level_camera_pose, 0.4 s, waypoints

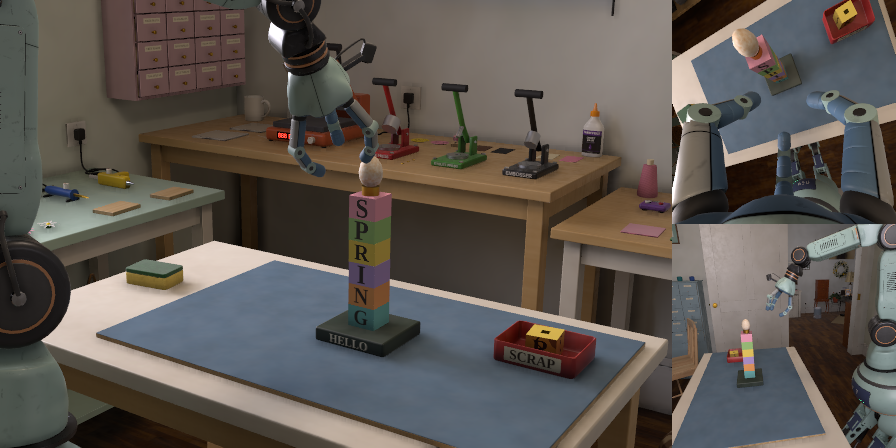R 7 247 1267, 28 87 41, 10 40 -91, 60, tips 0 -38 147, 33 19 146, -33 20 146. Base. Camera 586, 0 27 96, 100 -1 0
R502562567528587541510540409060t500500500i500500500m500500500 B500500500

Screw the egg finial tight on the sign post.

done
